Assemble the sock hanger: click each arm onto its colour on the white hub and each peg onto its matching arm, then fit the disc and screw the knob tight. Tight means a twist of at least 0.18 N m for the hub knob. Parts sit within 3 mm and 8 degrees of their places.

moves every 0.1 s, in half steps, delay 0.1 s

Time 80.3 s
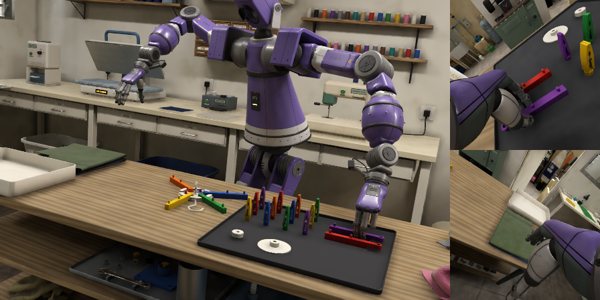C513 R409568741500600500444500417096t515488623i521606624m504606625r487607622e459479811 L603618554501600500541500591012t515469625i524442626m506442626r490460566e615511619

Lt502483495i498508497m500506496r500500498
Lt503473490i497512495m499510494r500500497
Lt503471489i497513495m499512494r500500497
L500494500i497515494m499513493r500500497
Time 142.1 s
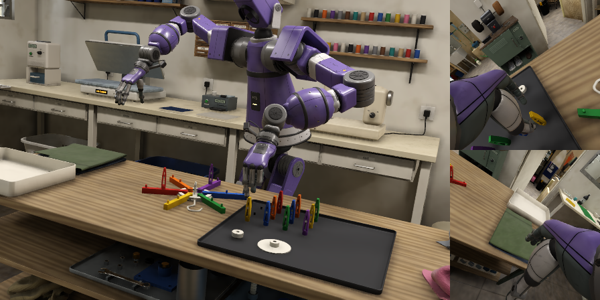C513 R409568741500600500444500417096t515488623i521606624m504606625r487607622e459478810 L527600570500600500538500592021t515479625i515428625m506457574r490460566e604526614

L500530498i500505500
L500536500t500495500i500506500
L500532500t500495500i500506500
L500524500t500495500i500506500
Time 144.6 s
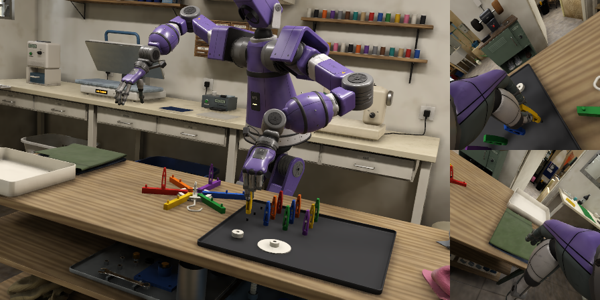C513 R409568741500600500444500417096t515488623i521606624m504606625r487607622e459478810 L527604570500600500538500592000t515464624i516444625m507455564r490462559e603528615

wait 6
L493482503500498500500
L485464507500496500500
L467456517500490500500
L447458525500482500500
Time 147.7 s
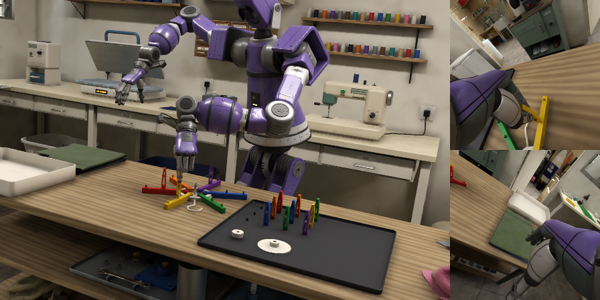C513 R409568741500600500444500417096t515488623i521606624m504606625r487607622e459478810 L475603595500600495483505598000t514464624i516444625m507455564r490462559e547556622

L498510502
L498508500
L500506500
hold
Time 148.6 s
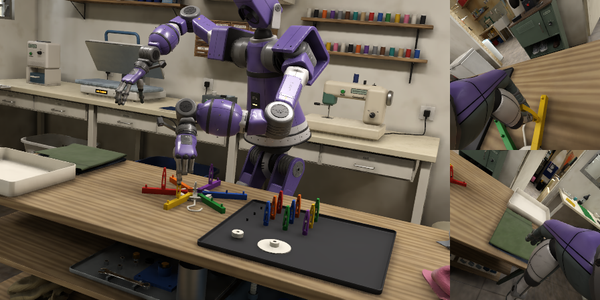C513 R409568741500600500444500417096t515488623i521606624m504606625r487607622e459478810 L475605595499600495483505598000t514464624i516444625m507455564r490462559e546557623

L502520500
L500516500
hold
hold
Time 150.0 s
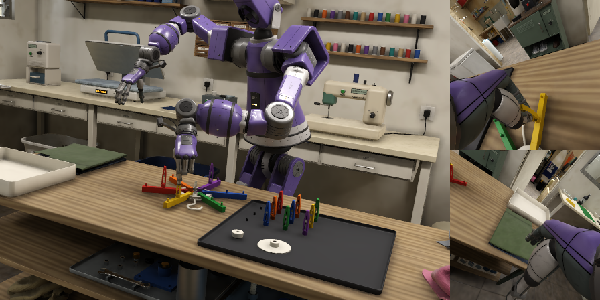C513 R409568741500600500444500417096t515488623i521606624m504606625r487607622e459478810 L475605595500600495483505598000t514464624i516444625m507455564r490462559e547557623

L500508500t501500500i500501500
L500508500t500501500i500499500
Lt500501500i500499500
L502500502t500501499i500498499
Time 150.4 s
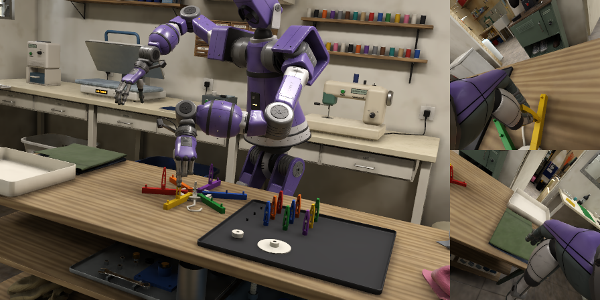C513 R409568741500600500444500417096t515488623i521606624m504606625r487607622e459478810 L475606595500600495483505598003t514466624i516442626m507455564r490462559e546558623

L502494502t500502499i499498499
L500474500t500508500i498491499m500500502r500499503
L502456498500502500500t500512501i499487500m500503504r500499505
L511448496500504500500m500501507e514478478
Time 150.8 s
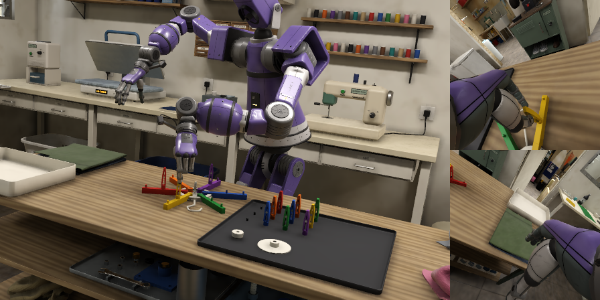C513 R409568741500600500444500417096t515488623i521606624m504606625r487607622e459478810 L475602595499600495483505599011t514471624i515436625m507456565r490461560e547557623

L528448493500506500500i500495500m500500505r500499504
L557462486502512500500t501501500m500499506
L585480478502520498500r500499502
L604492473502524498500
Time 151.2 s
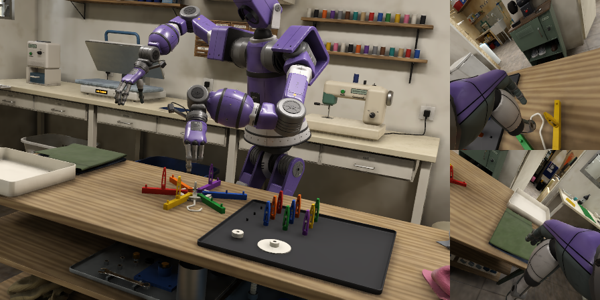C513 R409568741500600500444500417096t515488623i521606624m504606625r487607622e459478810 L484593593499600496491504599021t515478624i515428625m507457572r490460565e554553618

L610500472504526499500
L612500473504526499500e639438485
L612500473502526498500e636418491
L615500471502526498500
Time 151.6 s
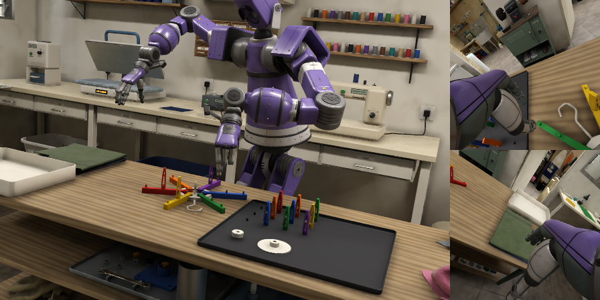C513 R409568741500600500444500417096t515488623i521606624m504606625r487607622e459478810 L507592587499600497510503599021t515478624i515428625m507457574r490460566e583545613

L612502473504526499500
L610498472502526500500
L608502472502524500500
L591510477504522499500
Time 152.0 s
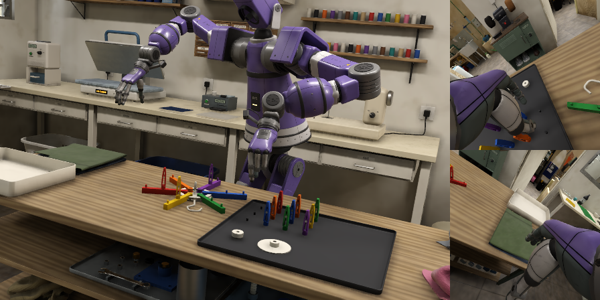C513 R409568741500600500444500417096t515488623i521606624m504606625r487607622e459478810 L532592581499600498530502596021t515478624i515428625m507457574r490460566e608520615

L574520480502518498500
L542534489500510500500
L519540495500504500500
L506528499
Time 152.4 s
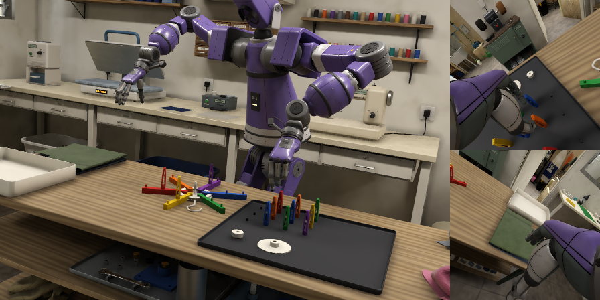C513 R409568741500600500444500417096t515488623i521606624m504606625r487607622e459478810 L545598578500600500540500592021t515478624i515428625m507457574r490460566e613504618

L500510500
hold
hold
L500514498t500497500i500502500
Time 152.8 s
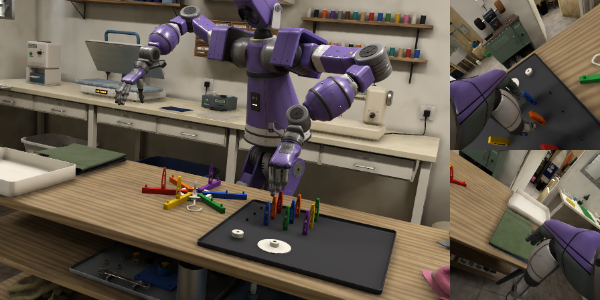C513 R409568741500600500444500417096t515488623i521606624m504606625r487607622e459478810 L545600578500600500540500592021t515478624i515428625m507457574r490460566e613506618

L500530498t500495500i500504500
L500536498
L500532500t500496500i500504500
L500522500t500496500i500504500
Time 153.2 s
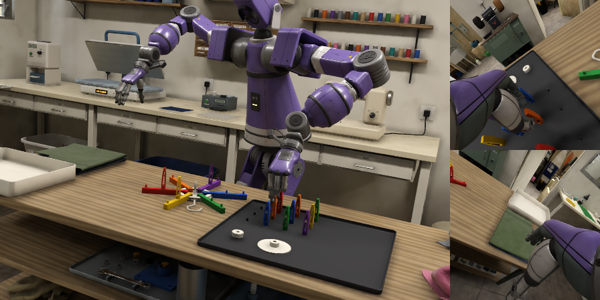C513 R409568741500600500444500417096t515488623i521606624m504606625r487607622e459478810 L545606578500600500540500592015t515474624i515431625m507457574r490460566e612510617

L500514500t500496500i500504500
Lt499496500i500504500
Lt499496500i500504500
Lt500496500i501504500
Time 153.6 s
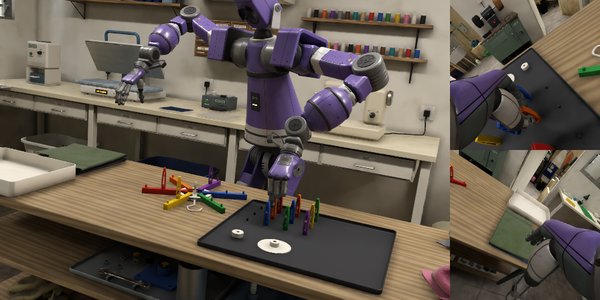C513 R409568741500600500444500417096t515488623i521606624m504606625r487607622e459478810 L545609578500600500540500592008t515469624i515436625m507457574r490460566e612513617

Lt500496500i500504500
Lt500496500i500504500
Lt500496500i500504500
Lt500499500i500501500
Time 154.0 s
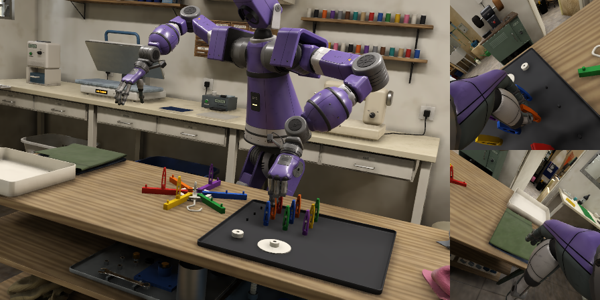C513 R409568741500600500444500417096t515488623i521606624m504606625r487607622e459478810 L545608578500600500540500592002t515465625i515440626m507457574r490460566e612513617

Lt501488496i502512496m500500499r500500499
L500494500t503477490i504523490m500500497r500500497
L500486500t504469485i506530485
L500478500m500500497r500500497
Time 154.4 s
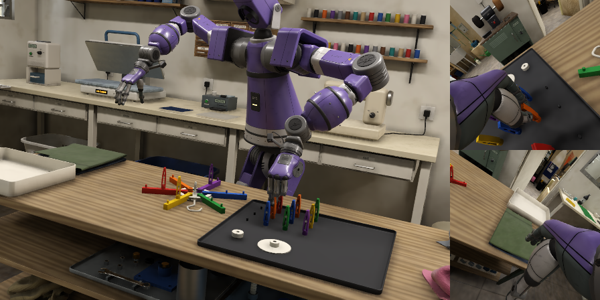C513 R409568741500600500444500417096t515488623i521606624m504606625r487607622e459478810 L545608578500600500540500592000t514462624i521442626m507457572r490460564e612513617

L500474500i501531484m500500497r500500497
L500482500t509472486i504530484m500500497
Lt510472486m500500497r500500497
hold
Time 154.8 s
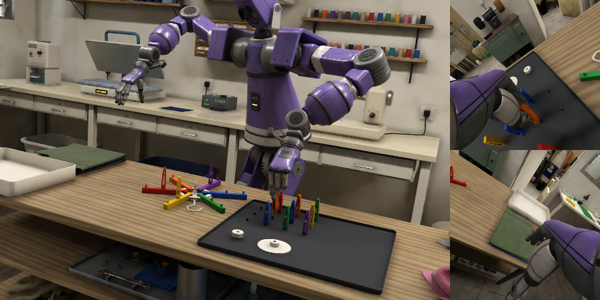C513 R409568741500600500444500417096t515488623i521606624m504606625r487607622e459478810 L545603578500600500540500592000t511461623i517442625m507456568r490460561e612509617

Lt511471486m500500497r500499497
Lr500504501
Lr500503501
Lr500503502
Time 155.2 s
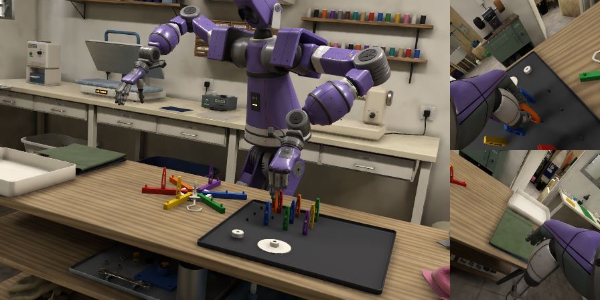C513 R409568741500600500444500417096t515488623i521606624m504606625r487607622e459478810 L545603578500600500540500592000t513462623i517442625m507456565r490462559e612509617

Lt507470486
hold
Lt505470485
hold
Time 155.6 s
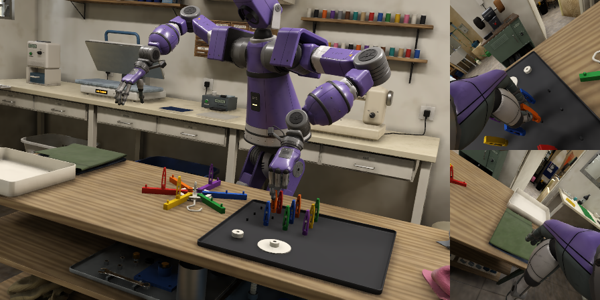C513 R409568741500600500444500417096t515488623i521606624m504606625r487607622e459478810 L545603578500600500540500592000t515462624i517442625m507456565r490463560e612509617

hold
hold
hold
L493480505500498500500
L482460511500496500500
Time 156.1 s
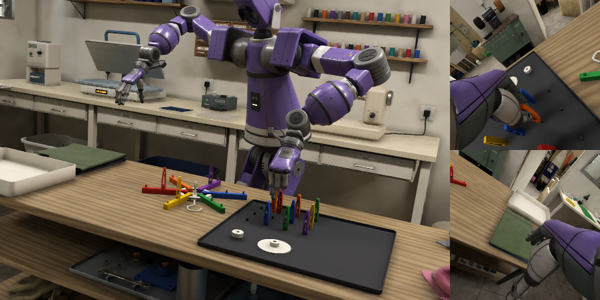C513 R409568741500600500444500417096t515488623i521606624m504606625r487607622e459478810 L545603578500600500540500592000t514462624i517442625m507456565r490463560e612509617

L457452525500492502500
L432458539500486502500
L416474552500482500500
L406488561498480500500
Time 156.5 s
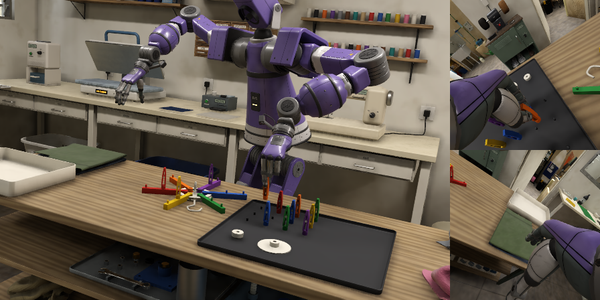C513 R409568741500600500444500417096t515488623i521606624m504606625r487607622e459478810 L537595583499600499534501594000t514462624i517442625m507456565r490463560e612511617

L401496566498480502500e427626487
L403498569498480502500e406620492
L405500571498478500500e390614501
L410502574498478500500e380604512
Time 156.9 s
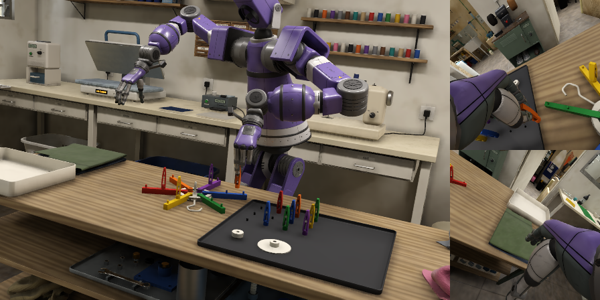C513 R409568741500600500444500417096t515488623i521606624m504606625r487607622e459478810 L516593597498600498520502598000t514462624i517442625m507456565r490463560e597536614

L410500576498478502500e373586521
L416502575498480500500
L432498565498484500500e394530516
L446500554498488500500e408468482
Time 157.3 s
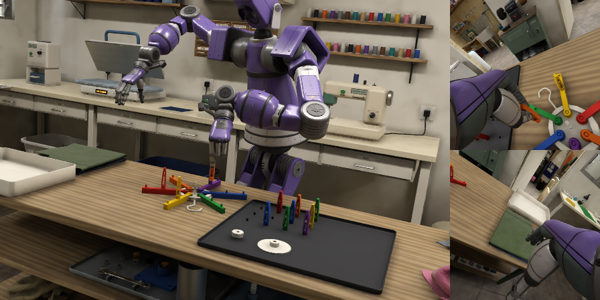C513 R409568741500600500444500417096t515488623i521606624m504606625r487607622e459478810 L497593612498600497503503600000t514462624i517442625m507456565r490463560e570555618

L458502542498490500500e417428463
L461502540500488500500e412422471
L447502558502484500500e386422491
L435500572500482500500e367432516
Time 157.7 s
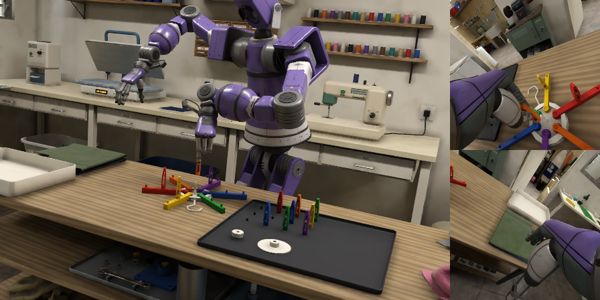C513 R409568741500600500444500417096t515488623i521606624m504606625r487607622e459478810 L486593623498600495494505600000t514462624i517442625m507456565r490463560e550545614

L439508571498482500500e384458537
L453520559498484500500e415486544
L474534536e452500532
L487542516e479508519
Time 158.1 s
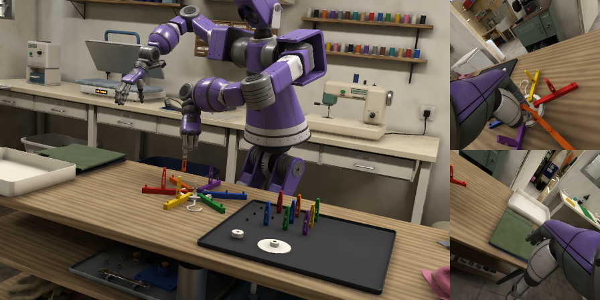C513 R409568741500600500444500417096t515488623i521606624m504606625r487607622e459478810 L474595637499600493481507598000t514462624i517442625m507456565r490463560e527535620

L497526504502500500500e495510505
L500508500e500504500
hold
hold
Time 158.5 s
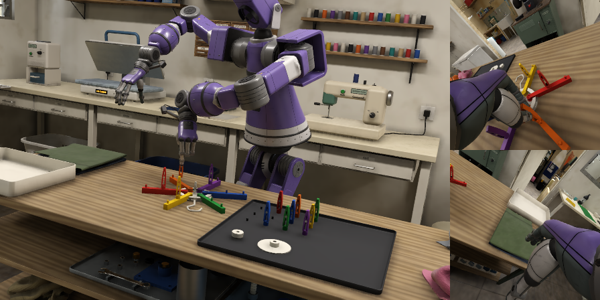C513 R409568741500600500444500417096t515488623i521606624m504606625r487607622e459478810 L472601639499600494480506598000t514462624i517442625m507456565r490463560e524537622

L502506502
L502512502
L502512502
L500510500
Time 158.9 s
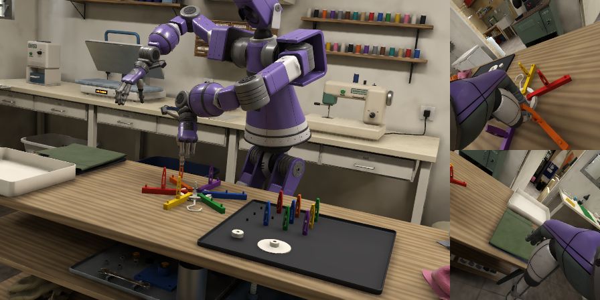C513 R409568741500600500444500417096t515488623i521606624m504606625r487607622e459478810 L472602639499600494480506598000t514462624i517442625m507456565r490463560e524537622

L500510500
L500510500
hold
hold
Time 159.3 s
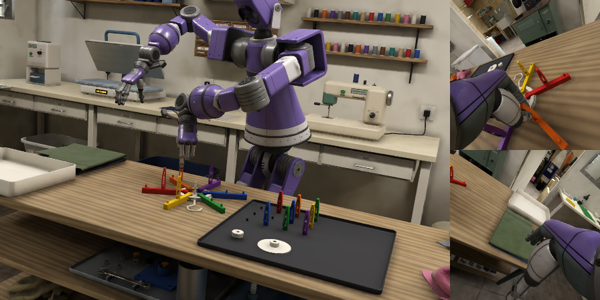C513 R409568741500600500444500417096t515488623i521606624m504606625r487607622e459478810 L472604639499600494480506598000t514462624i517442625m507456565r490463560e524538623

hold
L502510500
L502516500
L502520500500500500500
L500518500
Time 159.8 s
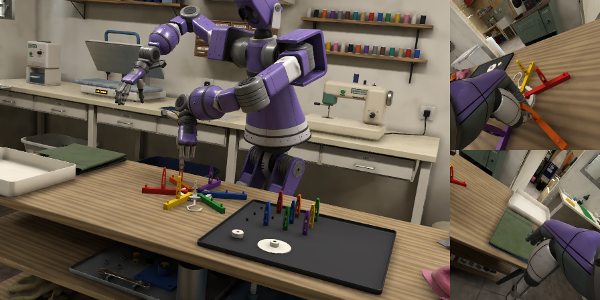C513 R409568741500600500444500417096t515488623i521606624m504606625r487607622e459478810 L472605639499600494480506598000t514462624i517442625m507456565r490463560e524539623

L500514500
L502516500
hold
L502514498
L502508498
L502502498
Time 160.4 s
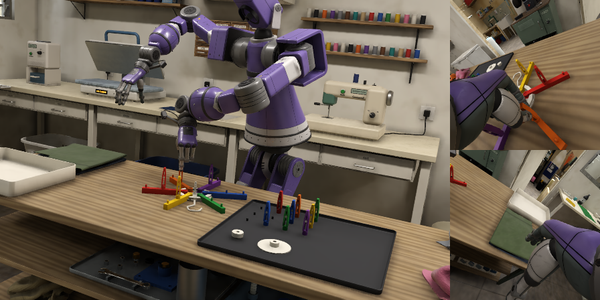C513 R410568741500600500444500417096t515488623i521606624m504606625r487607622e459478810 L472606639498600493480506598000t514461623i517442625m507456565r490463560e524539623

L502496500
L500492500
L500492498
hold
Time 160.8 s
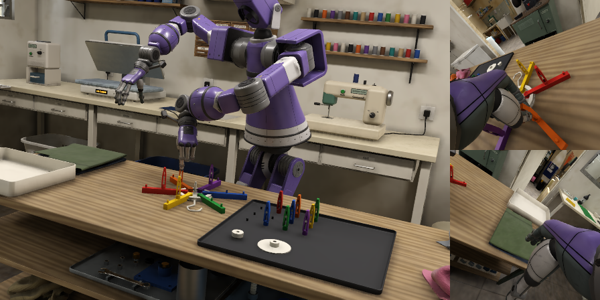C513 R409568741500600500444500417096t515488623i521606624m504606625r487607622e459478810 L472605639499600494480506598000t514462623i517442625m507456565r490463560e524539623

hold
L500498500
Lt504477490i503523489
L500504500t501492497i501508497
L500510500t500501500i499500500
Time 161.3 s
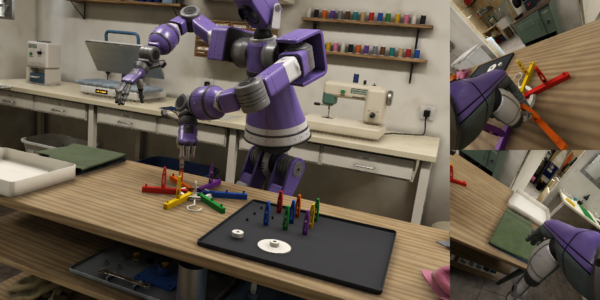C513 R409568741500600500444500417096t515488623i521606624m504606625r487607622e459478810 L472604639499600494480506598000t515462623i518441625m507456565r490463560e524539623

Lt500501500i499499500
Lt501501500i499498500
L500500500t501502500i499498500
L500496500t501507500i499495500m500500502r500499501
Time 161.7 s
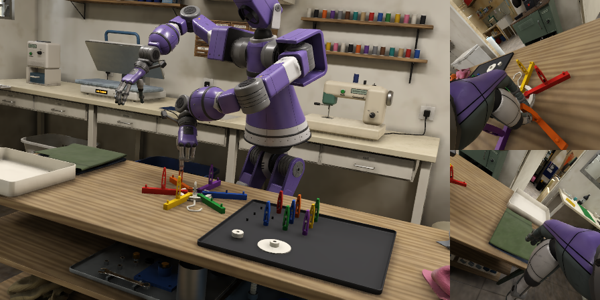C513 R409568741500600500444500417096t515488623i521606624m504606625r487607622e459478810 L472605639499600494480506598002t514464624i517439626m507456565r490463560e524539623

L500478500t501514500i499489500m500500505r500498503e497484495
L500458500m500500504r500498504e496472489
L500444498i499495500m499500506r500498504e496460485
L504446490500502500500i499499500m499500505e503462482
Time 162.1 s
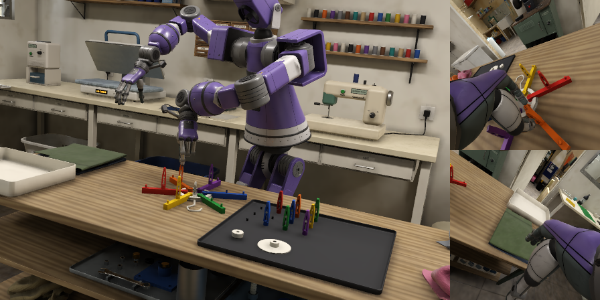C513 R409568741500600500444500417096t515488623i521606624m504606625r487607622e459478810 L472599639498600494481506598020t515477624i516428626m507457569r490461564e524536622

L512460466500506500500t500501501
L525482439502510498500r500499501
L539494417502514498500
L548498409502516498500e588470450
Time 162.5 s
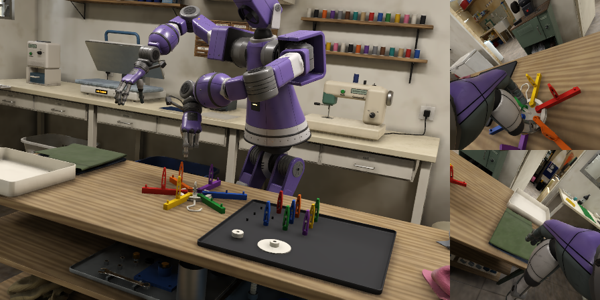C513 R409568741500600500444500417096t515488623i521606624m504606625r487607622e459478810 L476592630498600494486505599022t515479625i515428626m506457573r490460566e529529615

L559500407502518500500e602466453
L566500412502518500500e608470462
L575500416502518498500e617472471
L583500421502518498500e623474483
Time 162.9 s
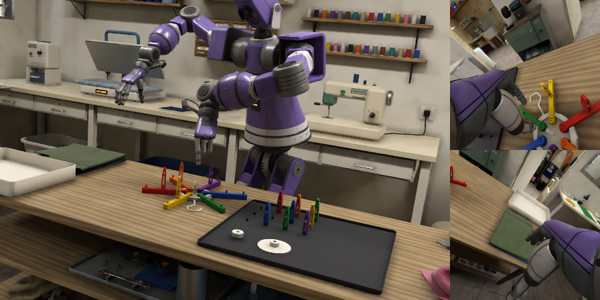C513 R409568741500600500444500417096t515488623i521606624m504606625r487607622e459478810 L489592610498600496499504600021t515479625i515428626m506457573r490460566e551523606

L589500430500520500500e629476494
L594500439500520500500e629478506
L600500448502518498500
L603500455502516498500
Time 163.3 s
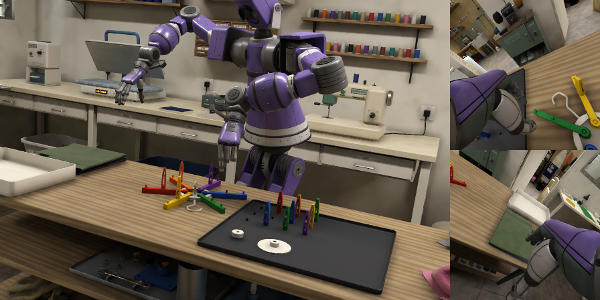C513 R409568741500600500444500417096t515488623i521606624m504606625r487607622e459478810 L509592596499600497514503599021t515479625i515428626m506457573r490460566e578517604

L606502463502516500500
L609502470502516500500
L614500475500516498500
L613500481500516498500
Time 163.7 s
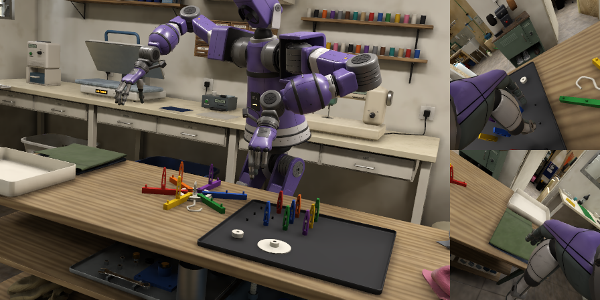C513 R409568741500600500444500417096t515488623i521606624m504606625r487607622e459478810 L532592588499600499526501596021t515479625i515428626m506457573r490460566e606513613

L614500487502514498500e598480582
L605502492502512500500
L590512495500512500500
L573524498500510498500
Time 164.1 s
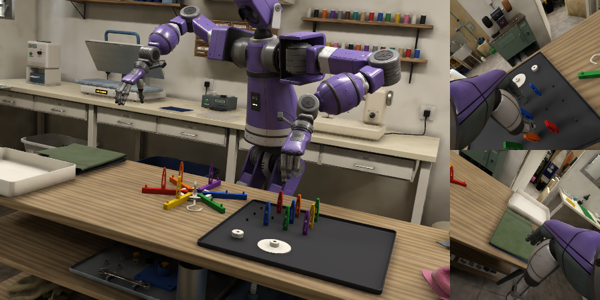C513 R409568741500600500444500417096t515488623i521606624m504606625r487607622e459478810 L556592586499600499536501593021t515479625i515428626m506457573r490460566e626509630

L543534499
L518540499
L504526499
L500508498500500500500
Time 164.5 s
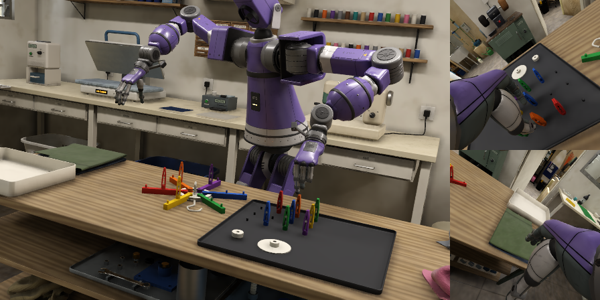C513 R409568741500600500444500417096t515488623i521606624m504606625r487607622e459478810 L564600586500600500540500592021t515479625i515428626m506457573r490460566e630507635

L500500500
hold
hold
hold
L500516500t500494500i500506500
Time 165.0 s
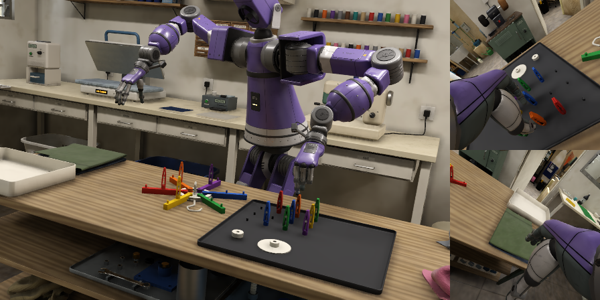C513 R409568741500600500444500417096t515488623i521606624m504606625r487607622e459478810 L564600586500600500540500592021t515479625i515428626m506457573r490460566e630508634

L500532500
L500536500t500494500i500506500
L500532500t500495500i500506500
L500524500t500495500i500506500m500500501
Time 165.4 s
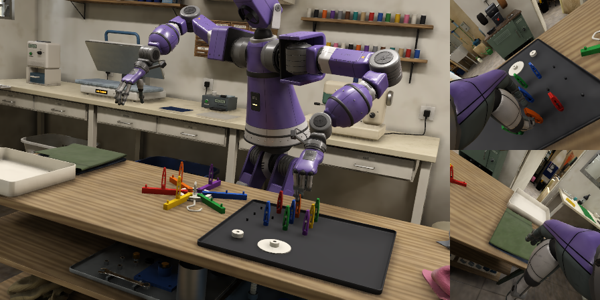C513 R409568741500600500444500417096t515488623i521606624m504606625r487607622e459478810 L564606586500600500540500592012t515472625i515434626m506457573r490460566e628509632

L500514500t500495500i500507500
L500506500t500495500i501507500
L500502500502500500500t500495500i501507500
Lt500494500i501507500
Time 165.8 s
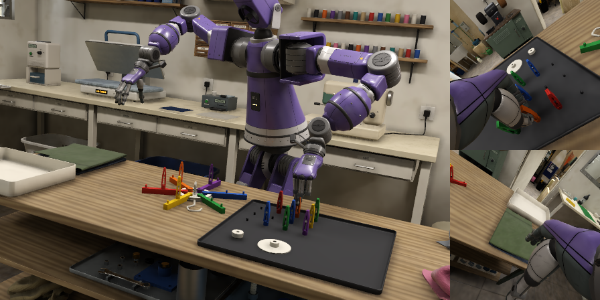C513 R409568741500600500444500417096t515488623i521606624m504606625r487607622e459478810 L564609586500600500540500592003t515467625i516442626m506457574r490460566e626510630

Lt501488496i502513495m500500499r500500499
Lt502476490i504524488m500500497r500500497
Lt504467484i506532482
Li505530483m500500497r500500497
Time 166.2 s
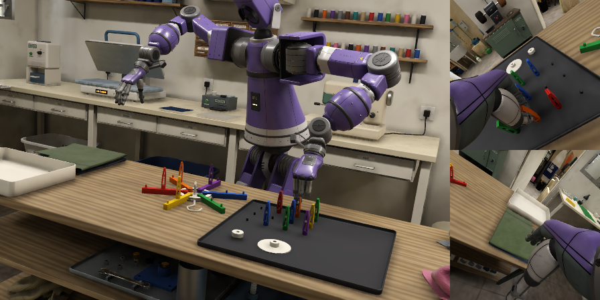C513 R409568741500600500444500417096t515488623i521606624m504606625r487607622e459478810 L564609586500600501540499592000t514465625i517444626m506457572r490460564e626510630

Lt506468485i505532483m500500497r500500497
L500494500m500500497
L500486500m500500497r500500497
L502476500
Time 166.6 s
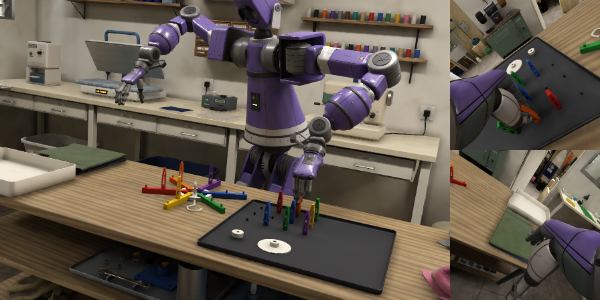C513 R409568741500600500444500417096t515488623i521606624m504606625r487607622e459478810 L564608586500600501540499592000t513464624i516444626m506457569r490460561e626510630

L500474500t507468485m500500497r500499497
L500482500
Lm500500497r500499498
hold
